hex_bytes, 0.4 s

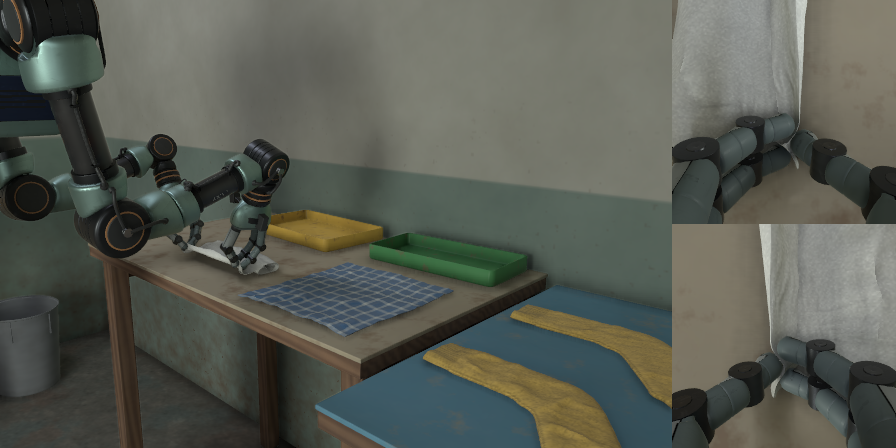R -206 347 1205, -30 92 25, 71 4 70, 0, tips 0 -10 145, 12 4 146, -12 5 145. L -350 347 1350, 32 89 -33, -71 0 -70, 0, tips 0 13 143, 12 -2 144, -12 -3 145. Base. Camera 382, 0 22 98, 100 0 0

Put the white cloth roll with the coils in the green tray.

88485E6C173284E7A894D8007397FE8008D77FF8008D17FC8857976CA7DB85B7E795D8008BB80F80072E807800729802800800800
